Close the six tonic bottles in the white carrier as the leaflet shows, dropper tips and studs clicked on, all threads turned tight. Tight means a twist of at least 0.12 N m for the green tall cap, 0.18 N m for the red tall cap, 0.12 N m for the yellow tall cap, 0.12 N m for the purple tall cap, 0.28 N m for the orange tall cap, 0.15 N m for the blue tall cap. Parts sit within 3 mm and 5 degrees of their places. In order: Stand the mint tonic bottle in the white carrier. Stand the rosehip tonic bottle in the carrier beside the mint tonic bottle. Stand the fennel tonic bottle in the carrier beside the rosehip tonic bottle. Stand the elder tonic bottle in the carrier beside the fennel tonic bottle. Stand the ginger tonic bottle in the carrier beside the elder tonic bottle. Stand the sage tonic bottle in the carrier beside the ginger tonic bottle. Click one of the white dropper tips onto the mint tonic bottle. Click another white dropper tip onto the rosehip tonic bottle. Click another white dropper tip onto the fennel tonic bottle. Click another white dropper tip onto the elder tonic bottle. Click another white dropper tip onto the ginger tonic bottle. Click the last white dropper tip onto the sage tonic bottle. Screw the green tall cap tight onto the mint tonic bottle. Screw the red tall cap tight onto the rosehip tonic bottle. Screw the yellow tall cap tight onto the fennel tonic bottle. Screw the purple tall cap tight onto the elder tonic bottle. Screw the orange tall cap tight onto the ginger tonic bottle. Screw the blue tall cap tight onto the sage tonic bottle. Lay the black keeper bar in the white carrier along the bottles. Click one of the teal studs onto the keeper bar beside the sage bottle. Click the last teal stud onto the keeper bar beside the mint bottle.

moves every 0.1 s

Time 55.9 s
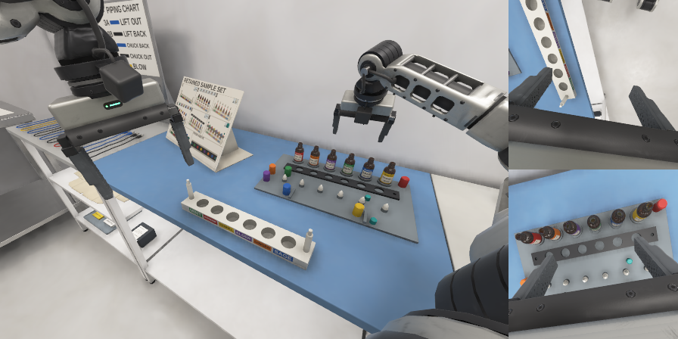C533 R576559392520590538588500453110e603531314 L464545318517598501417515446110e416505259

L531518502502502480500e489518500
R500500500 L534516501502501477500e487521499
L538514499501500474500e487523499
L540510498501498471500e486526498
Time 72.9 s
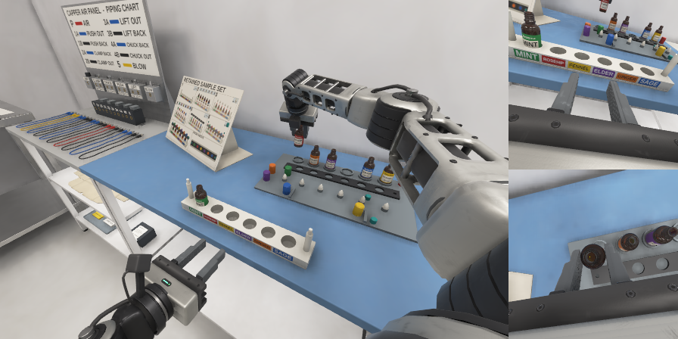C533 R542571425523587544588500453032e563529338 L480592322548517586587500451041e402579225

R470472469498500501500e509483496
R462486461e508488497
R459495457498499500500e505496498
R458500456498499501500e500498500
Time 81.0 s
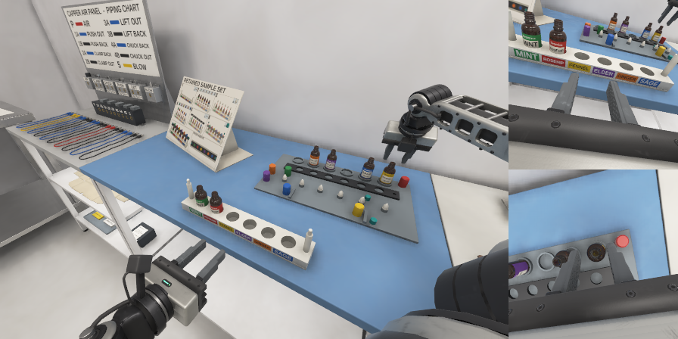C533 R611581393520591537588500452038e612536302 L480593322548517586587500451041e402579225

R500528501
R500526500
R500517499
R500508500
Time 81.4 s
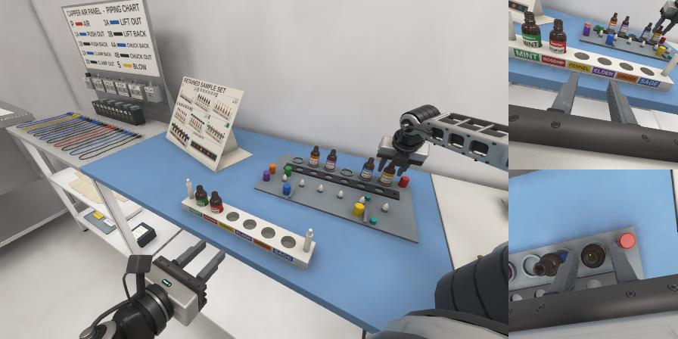C533 R612591393520591537588500452043e612536302 L480593322548517586587500451041e402579225

hold
hold
hold
R500500500500500500493
hold
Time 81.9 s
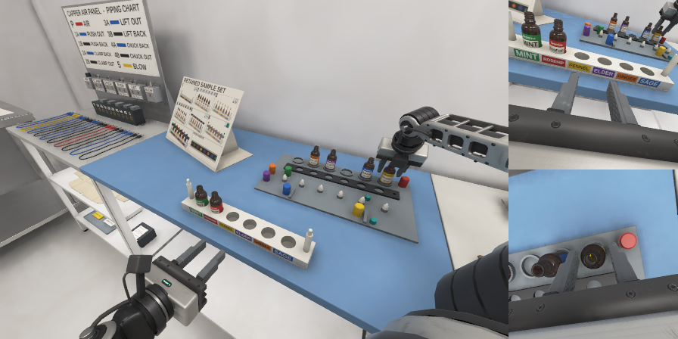C533 R612592393520591537588500452038e612536302 L480593322548517586587500451041e402579225

R500500500500500500493
hold
R500500500500500500493
hold
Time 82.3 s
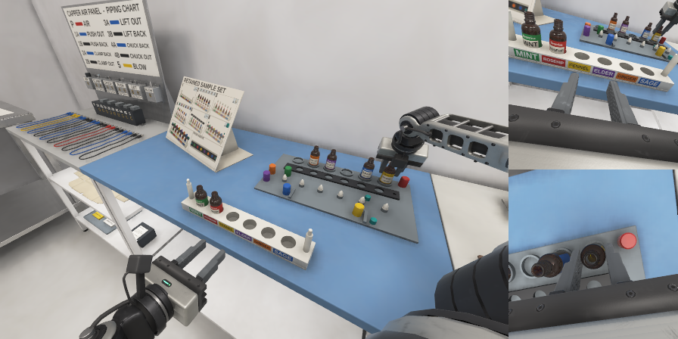C533 R612592393520591537588500452032e612536302 L480593322548517586587500451041e402579225

R500494500
R500484500
R499472500
R497463499
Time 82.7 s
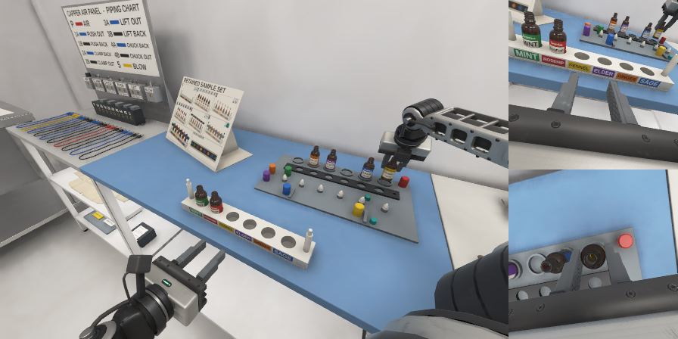C533 R611585393520591537588500452032e612536302 L480593322548517586587500451041e402579225

R490459496
R478458493e497502503
R464466488499499500500
R451480484
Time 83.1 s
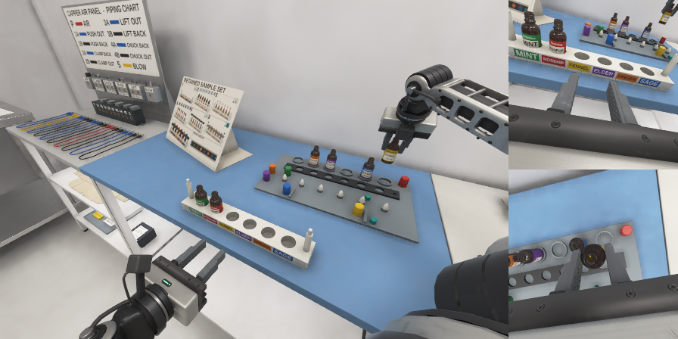C533 R602568390519591537588500453032e611536303 L480593322548517586587500451041e402579225

R443492481
R440498480498500501500
R440500480
R439501480498500501500
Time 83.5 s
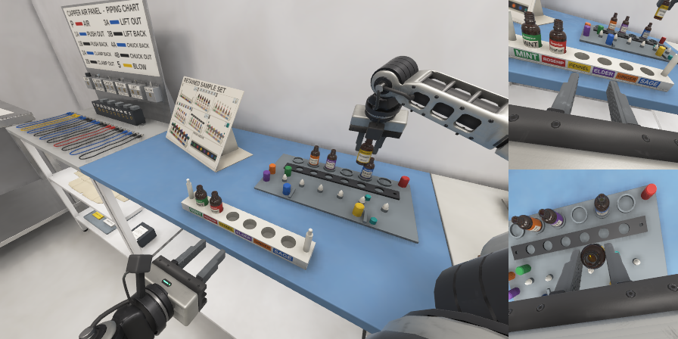C533 R577566381519592535588500453032e609534306 L480593322548517586587500451041e402579225

R439501479498500501500
R440501479498499501500
R440501480498499501500
R440501480e472486527
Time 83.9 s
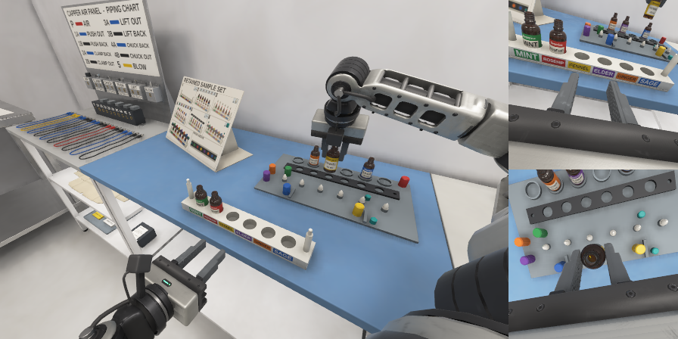C533 R551566372518593533589500454032e601530317 L480593322548517586587500451041e402579225

R441500480498500501500
R441499480
R440501480498499502500
R440500480
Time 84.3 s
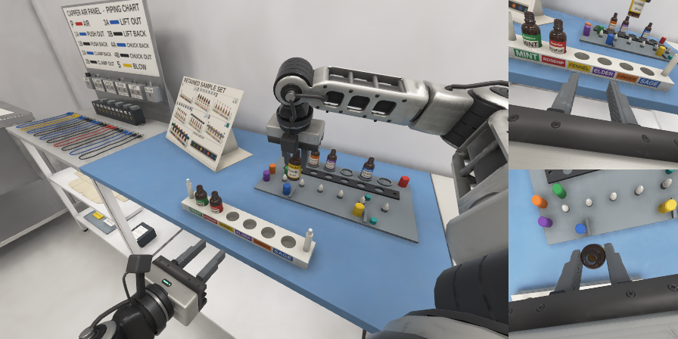C533 R525566363517593531589500454032e585524329 L480593322548517586587500451041e402579225

R441500480499500501500e452487522
R441500480499500501500e449486518
R444504481499500501500
R450512483499499501500
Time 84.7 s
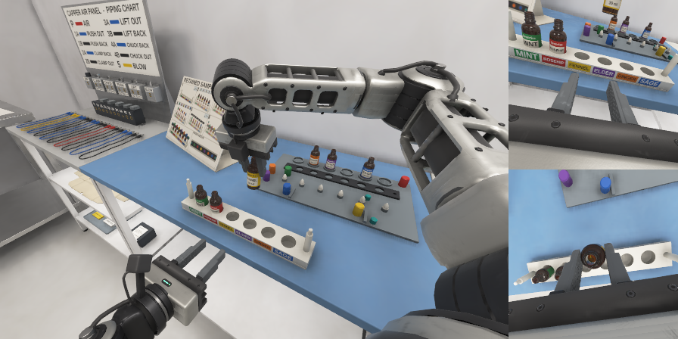C533 R499567355516594530589500454032e563519337 L480593322548517586587500451041e402579225

R463522487499499501500
R480530493
R492533498
R498531500
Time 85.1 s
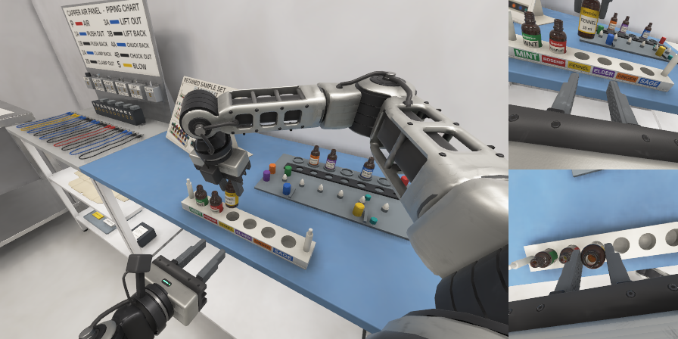C533 R488579351515594529589500455032e552523339 L480593322548517586587500451041e402579225

R500523500
R501512500
R500504500
R500501500
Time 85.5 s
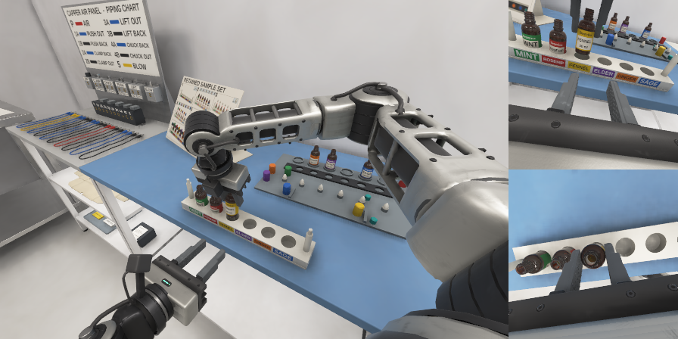C533 R488585351515594529589500455032e552526340 L480593322548517586587500451041e402579225

hold
hold
R501503500
R501506500
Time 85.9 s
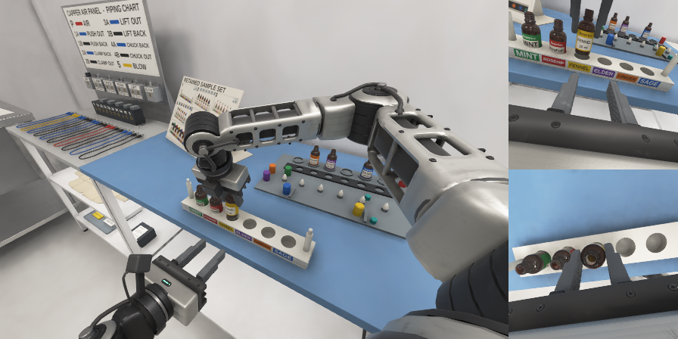C533 R488586351515594529589500455032e552527340 L480593322548517586587500451041e402579225

R501506501
R501503502
R500503501
R500504500501500499500
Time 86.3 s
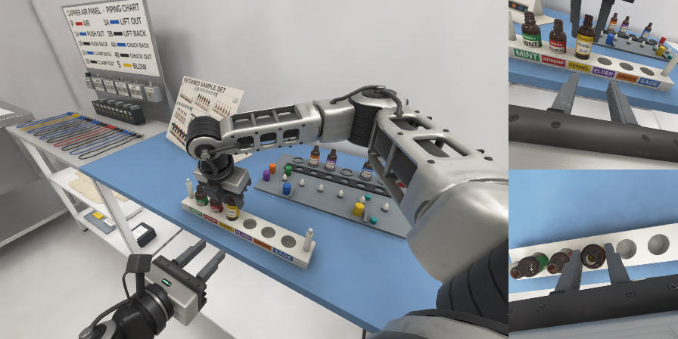C533 R489588351515595529589500455032e552528340 L480593322548517586587500451041e402579225

R500504499
R500501500
hold
hold
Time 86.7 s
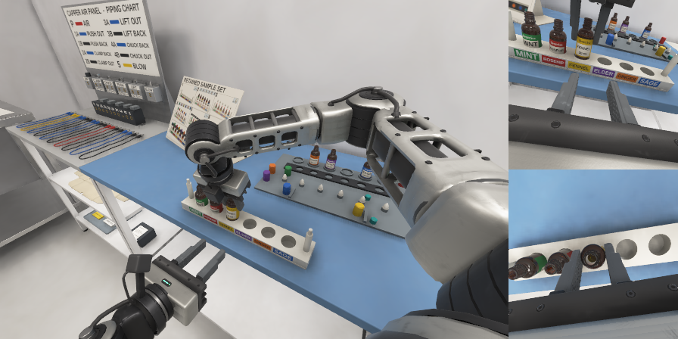C533 R489589351516594530589500455032e552528340 L480593322548517586587500451041e402579225

R499503499503500499500
R499507498506500498500
R499509498506500497500
R499507498504500498500
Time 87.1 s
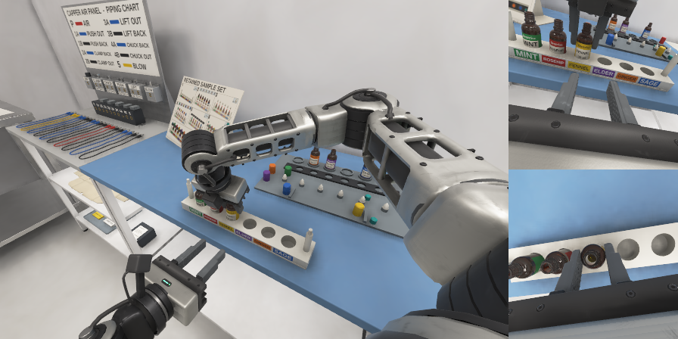C533 R488591350518592536589500455032e549529340 L480593322548517586587500451041e402579225

R499504499502500499500
hold
hold
R500500500500500500510
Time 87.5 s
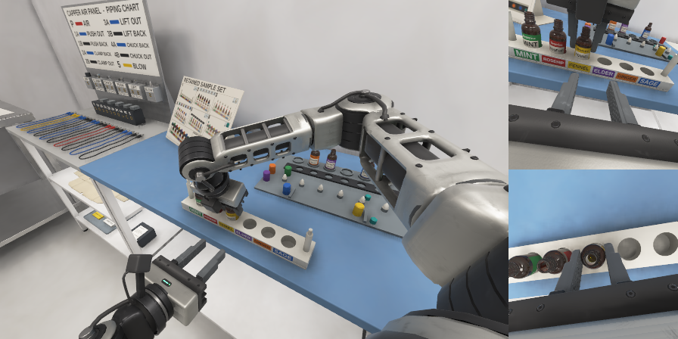C533 R488592350519591538589500455032e548529340 L480593322548517586587500451041e402579225

R500500500500500500506
hold
hold
R500499500
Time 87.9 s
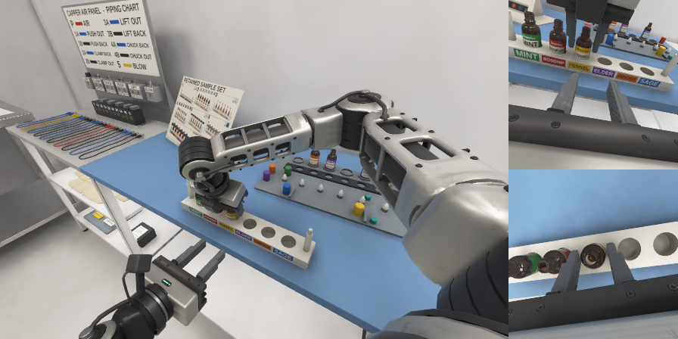C533 R488592350519591538589500455038e548529340 L480593322548517586587500451041e402579225

R500491500
R500481500
R500472499e503485499
R503469501e504482498
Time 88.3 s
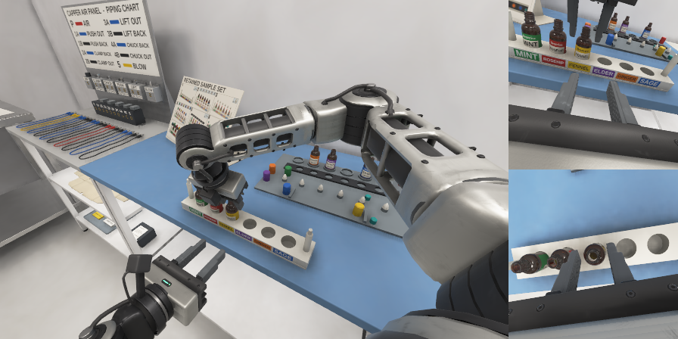C533 R488585350519591538589500455038e549526340 L480593322548517586587500451041e402579225

R512472509
R524479518
R536488528500501500500
R545495534
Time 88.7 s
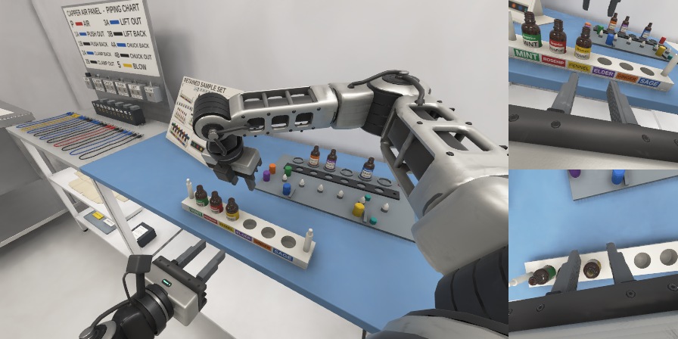C533 R498576358519591537589500455038e559522338 L480593322548517586587500451041e402579225

R548499537
R549500537
R549500537
R549500537
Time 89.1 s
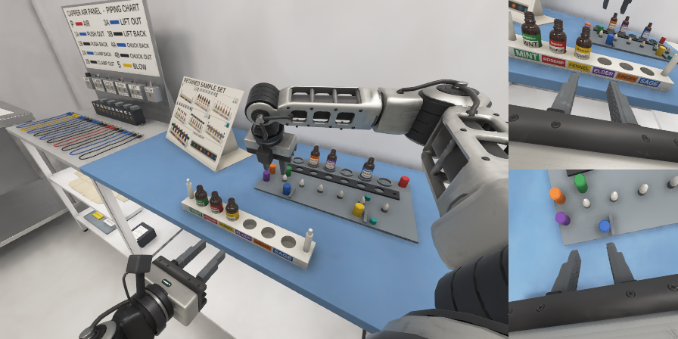C533 R519575374519591537589500454038e578525333 L480593322548517586587500451041e402579225

R548499537500501500500e527503486
R548499537e522501487
R548499537
R549499537
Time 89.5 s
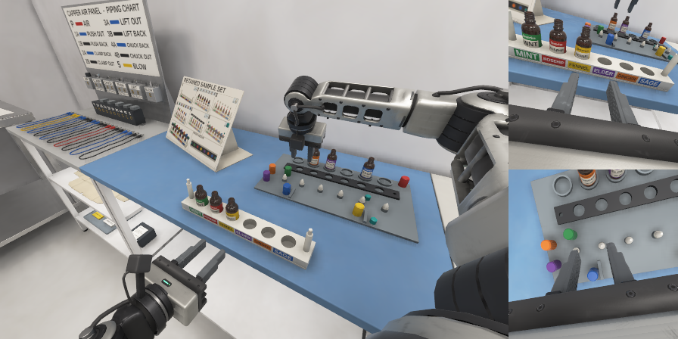C533 R540575390519591537589500454038e588527327 L480593322548517586587500451041e402579225

R549499537
R548499536
R546500535501501499500
R543501533
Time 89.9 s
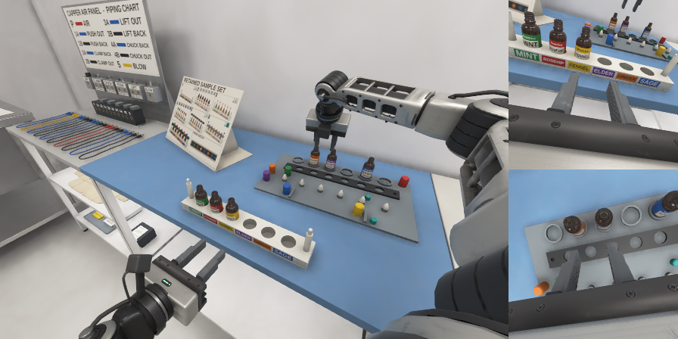C533 R562575406520591537588500453038e590528326 L480593322548517586587500451041e402579225

R532505526
R520510517
R509509508
R502506503
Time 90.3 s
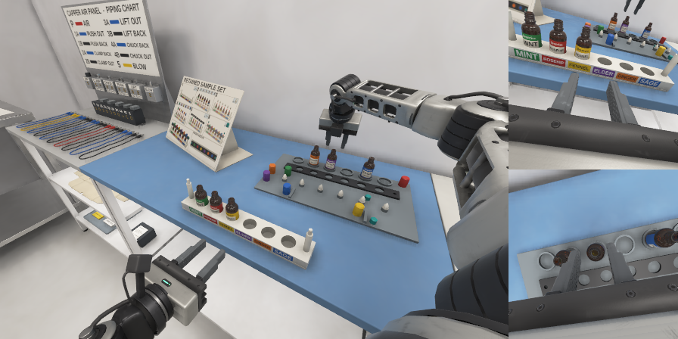C533 R572578414520591537588500453038e588529327 L480593322548517586587500451041e402579225

hold
hold
hold
hold
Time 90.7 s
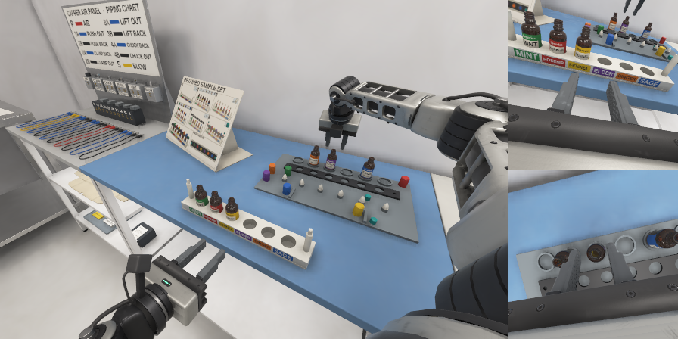C533 R572578414520591537588500453038e588529327 L480593322548517586587500451041e402579225

R500512499500500501505
R500524499
R500529500e499504500
R500526500e497502503
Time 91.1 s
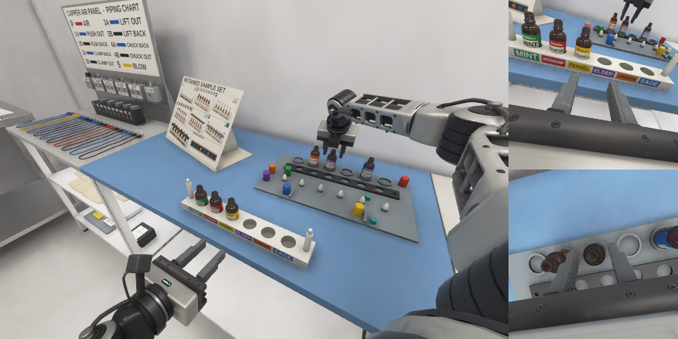C533 R572588414520591537588500453043e588531327 L480593322548517586587500451041e402579225

R500517500
R500508500
hold
hold
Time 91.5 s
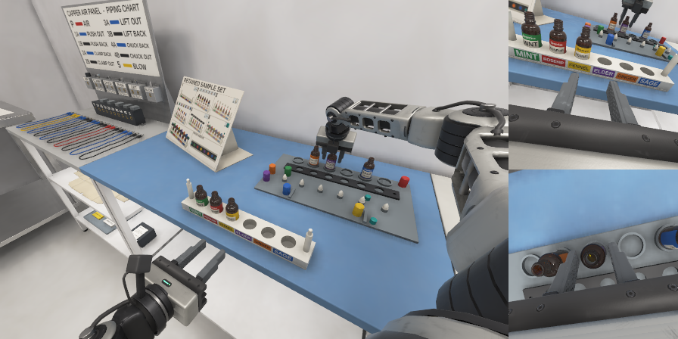C533 R572592414520591537588500453043e588531328 L480593322548517586587500451041e402579225

R500500500500500500493
hold
R500500500500500500493
hold
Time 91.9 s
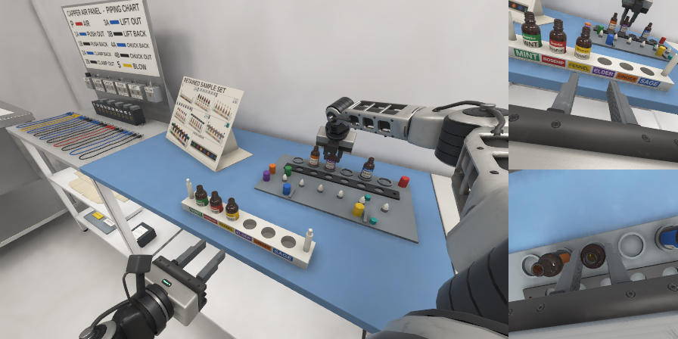C533 R572592414520591537588500453032e588531328 L480593322548517586587500451041e402579225

R500500500500500500493
hold
R500498500
R500489500500500500504
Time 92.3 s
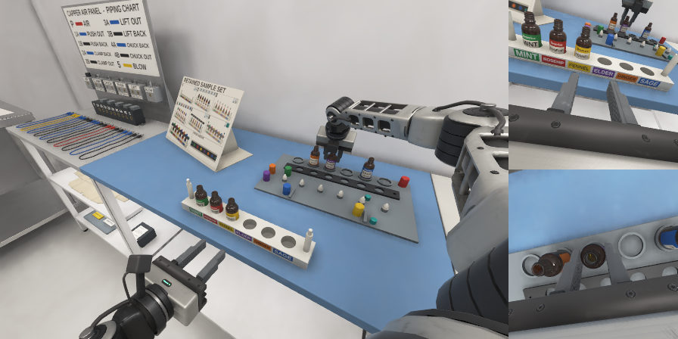C533 R572591414520591537588500453032e588531328 L480593322548517586587500451041e402579225

R500478500
R499467499
R496461496
R488458488499500500500
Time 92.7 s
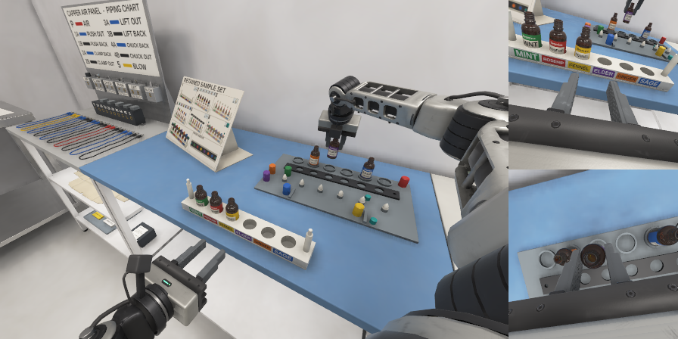C533 R570576413519591537588501453032e589529327 L480593322548517586587500451041e402579225

R479460479
R468472470499500500500
R460486462498500501500
R457496458
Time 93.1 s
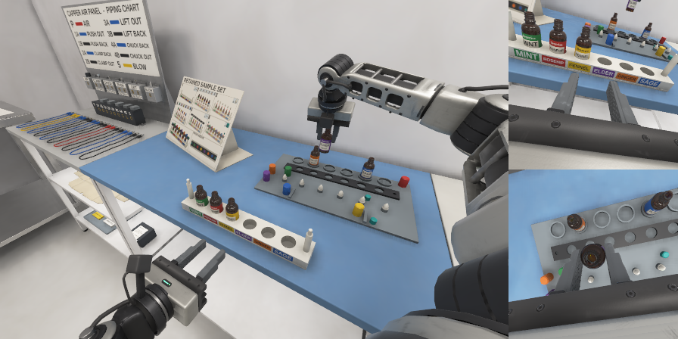C533 R556566399519591536588500453032e591526325 L480593322548517586587500451041e402579225

R456500457498499501500
R455501456497499501500e495495503
R454501456e489492507
R454501456498500501500
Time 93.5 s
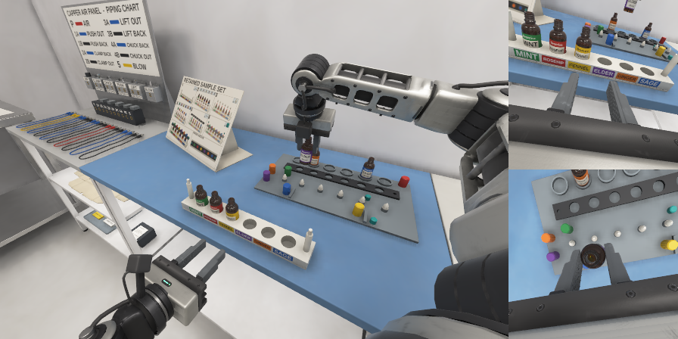C533 R537566380518592534589500454032e590525326 L480593322548517586587500451041e402579225

R454502456497500501500
R454502456497500501500
R453501456498499501500
R454501456498499501500e469489514
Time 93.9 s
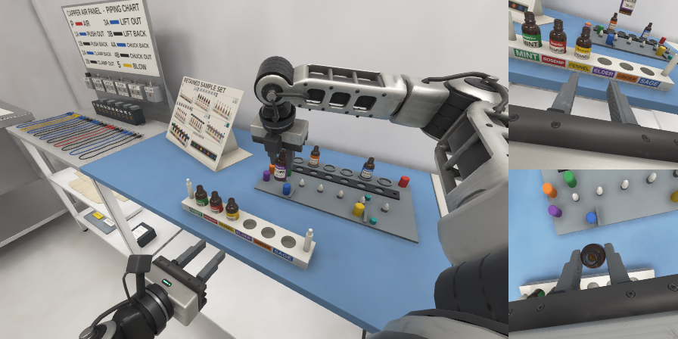C533 R517566361516593532589500455032e580522331 L480593322548517586587500451041e402579225

R456503457497500501500e466487513
R460509461
R466518467498500501500
R479527480
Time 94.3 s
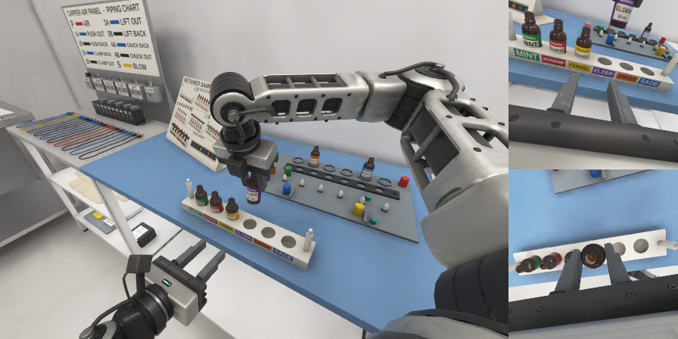C533 R501571345515594529589500454032e566519336 L480593322548517586587500451041e402579225

R491533491
R497533497
R499528500
R500517500
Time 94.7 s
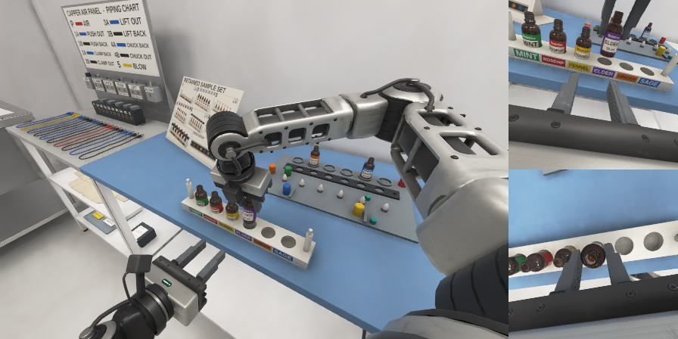C533 R500584344515595529589500454032e562525338 L480593322548517586587500451041e402579225

R500508500
R500502500
hold
hold
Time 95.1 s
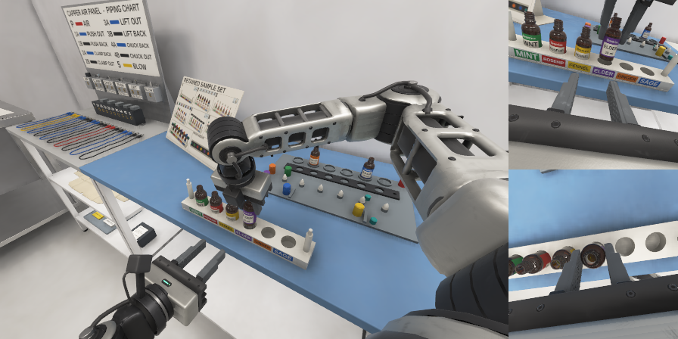C533 R500585344515595529589500454032e562525338 L480593322548517586587500451041e402579225

R500503500
R500506501
R501506502500499500500
R501503502
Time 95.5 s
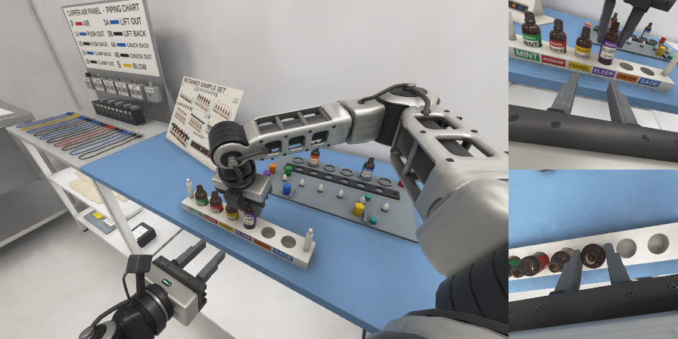C533 R500587345515595529589500455032e563526338 L480593322548517586587500451041e402579225

R501503500501500500500
R500504499
R500503500501500499500
hold
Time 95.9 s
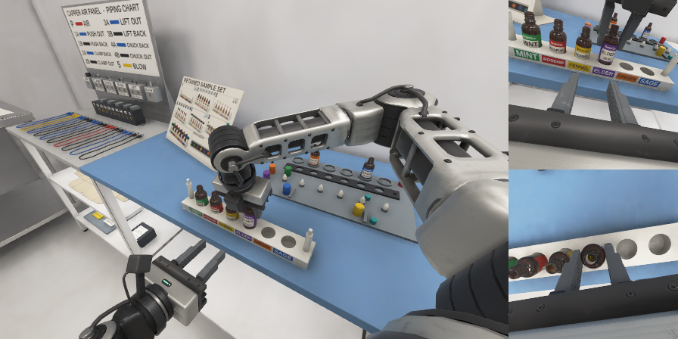C533 R500589345515594530589500455032e562527338 L480593322548517586587500451041e402579225

R500500500501500500500
hold
hold
R499504499502500499500
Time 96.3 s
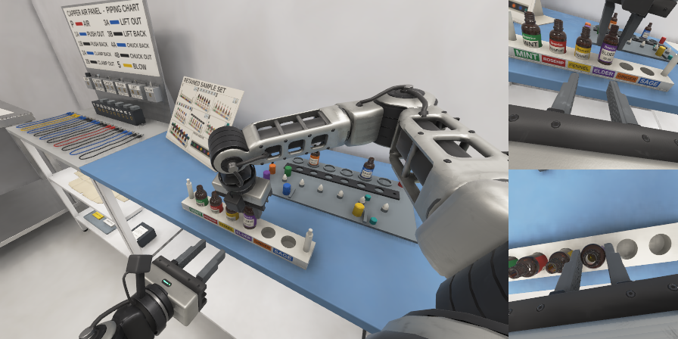C533 R500589345515594531589500455032e562527338 L480593322548517586587500451041e402579225

R499507498505500497500
R499508498506500497500
R499507498504500498500
R499504499502500499500
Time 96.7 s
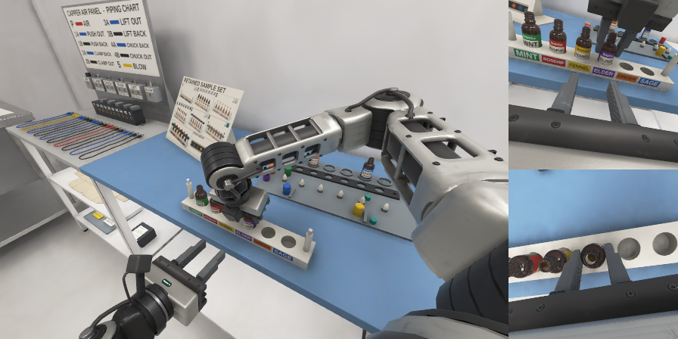C533 R499592344519591537589500455032e558528339 L480593322548517586587500451041e402579225

hold
R500500500
hold
R500500500500500500510
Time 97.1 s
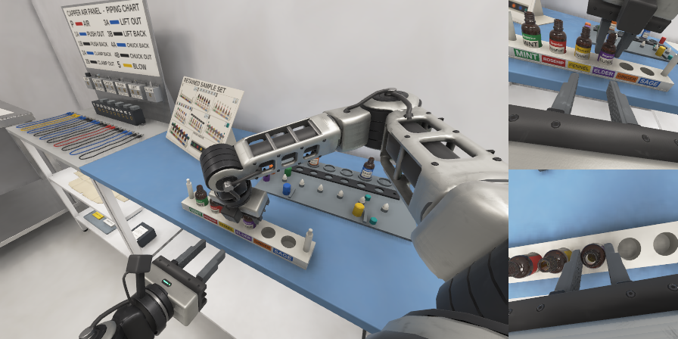C533 R499592344519591538589500455032e558528339 L480593322548517586587500451041e402579225

R500500500500500500506
hold
hold
R500499500
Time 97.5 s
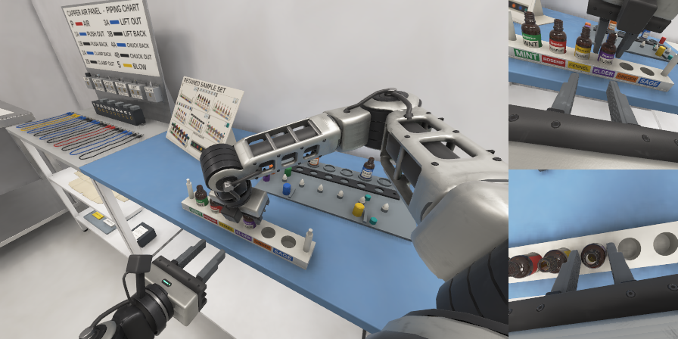C533 R499592344519591538589500455038e558528339 L480593322548517586587500451041e402579225

R500491500
R500481500e503489499
R500473500e502484498
R502469502
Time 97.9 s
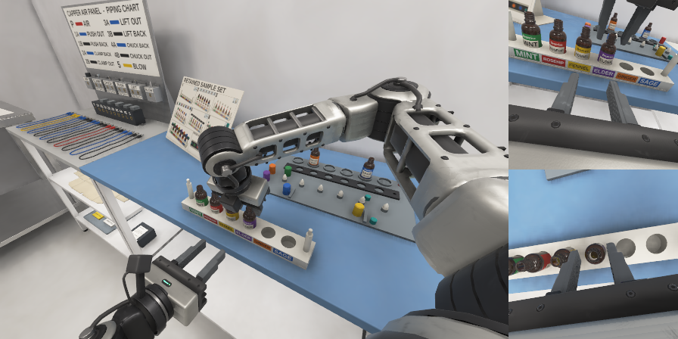C533 R499583344519591538589500455038e559524339 L480593322548517586587500451041e402579225

R508471510
R516478521
R525488533
R532496542
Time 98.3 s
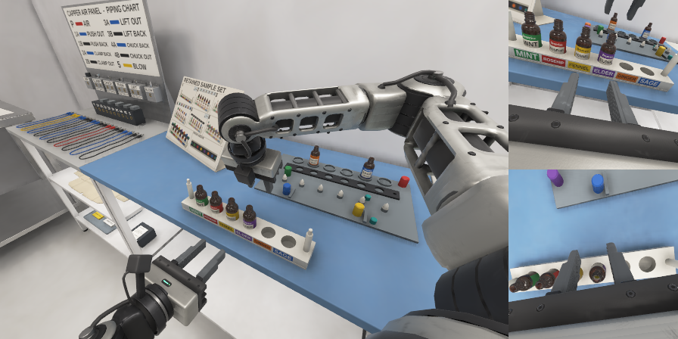C533 R508575355519591537589500455038e567522336 L480593322548517586587500451041e402579225

R535500545500501500500
R535500545
R535499545e522503490
R535499546e518501491
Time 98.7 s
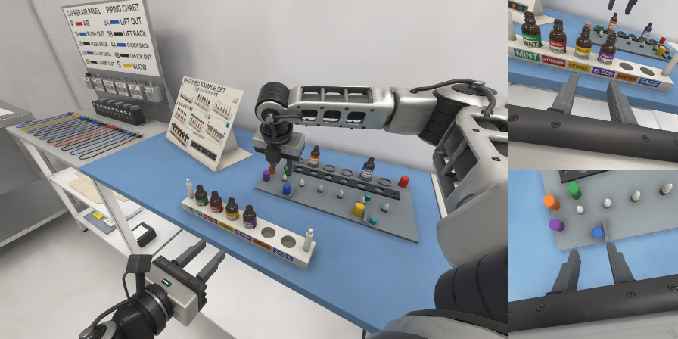C533 R523575375519591537589500454038e580524332 L480593322548517586587500451041e402579225

R535499546
R535500545
R534500545501501500500
R534499546
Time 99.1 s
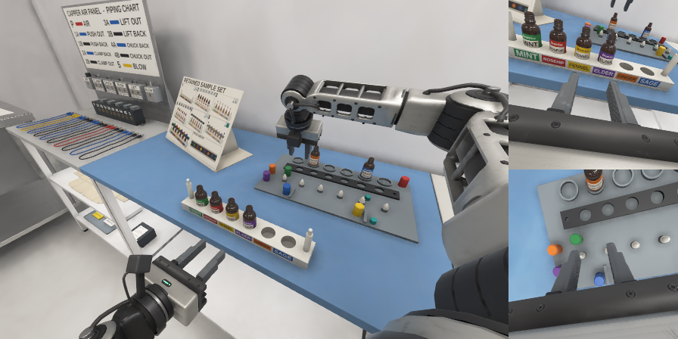C533 R538575395519591537588500453038e584526329 L480593322548517586587500451041e402579225

R534499546
R534499545
R532499543
R529501540
